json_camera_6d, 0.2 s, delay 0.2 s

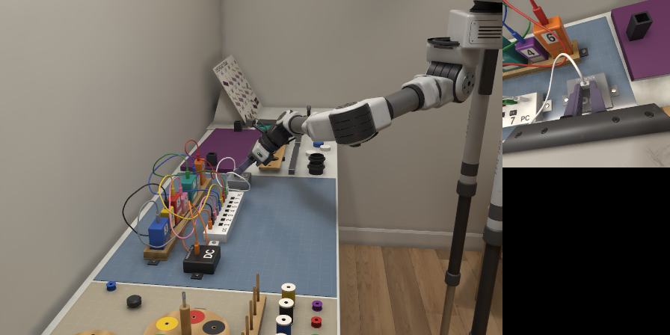R -40 9 1629, -69 63 35, 15 -35 92, 14. Base. Camera 1381, -2 -94 -34
{"arm": {"position": [-0.040, 0.009, 1.629], "rotation": [-0.703, -0.695, -0.151, 0.152, -0.354, 0.923], "gripper": 0.014}, "base": [0.000, 0.000, 0.000]}

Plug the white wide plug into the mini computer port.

{"arm": {"position": [-0.039, 0.010, 1.628], "rotation": [-0.703, -0.695, -0.151, 0.152, -0.354, 0.923], "gripper": 0.029}, "base": [0.000, 0.000, 0.000]}
